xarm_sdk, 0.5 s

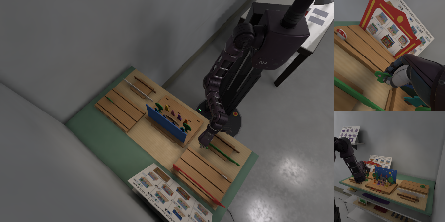R 501 -251 950, 8 -4 -100, 85 -52 9, 0, tips 13 32 104, 20 44 105, 5 45 105, -9 35 47, -18 35 43. Base. Camera 782 -425 1953, -42 -6 -90, -14 99 0
arm.set_servo_cartesian([501.0, -250.6, 949.8, 174.7, -0.4, 58.8])
arm.set_gripper_position(0)
arm.move_thumb(12.5, 32.1, 104.0)
arm.move_index(19.8, 43.8, 105.5)
arm.move_middle(4.9, 44.9, 105.0)
arm.move_ring(-8.7, 35.4, 46.9)
arm.move_little(-18.3, 35.2, 42.9)
base.move(0.0, 0.0, 0.0)

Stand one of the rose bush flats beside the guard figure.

arm.set_servo_cartesian([382.0, -278.7, 963.1, 171.4, -0.1, 58.9])
arm.move_thumb(13.9, 43.0, 100.3)
arm.move_index(18.2, 37.4, 103.0)
arm.move_middle(4.6, 40.7, 103.1)
arm.move_ring(-8.9, 35.6, 46.7)
arm.move_little(-17.8, 34.4, 43.5)
